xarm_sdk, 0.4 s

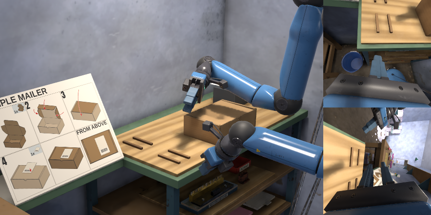R 448 -199 1017, 28 89 -36, -7 39 92, 25. L 391 5 883, 44 -51 -74, -76 -65 0, 0. Base. Camera 425 1470 1606, 6 -94 -34, -100 -7 0
right.set_servo_cartesian([447.7, -199.2, 1017.3, 111.2, 9.9, 166.3])
right.set_gripper_position(223)
left.set_servo_cartesian([391.3, 4.8, 883.2, -179.8, -42.3, -49.9])
left.set_gripper_position(0)
base.move(0.0, 0.0, 0.0)

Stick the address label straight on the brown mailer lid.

right.set_servo_cartesian([462.5, -239.0, 1002.4, 124.5, 18.7, 169.3])
right.set_gripper_position(585)
left.set_servo_cartesian([391.3, 4.8, 883.0, -179.8, -42.3, -49.9])
base.move(0.1, 0.0, 0.0)
